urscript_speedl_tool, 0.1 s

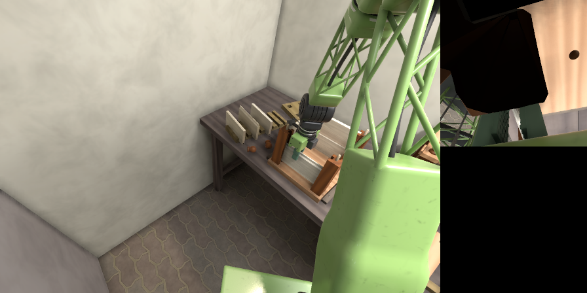R 306 614 538, 0 100 0, 78 0 63, 12. Base. Camera 723, 0 71 70, 100 0 0

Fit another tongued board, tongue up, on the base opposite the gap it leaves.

speedl(in_tool([-0.001, -0.001, 0.053, 0.00, 0.00, 0.00]), a=5)
rq_move(255)
set_base([0.000, 0.000, 0.00])
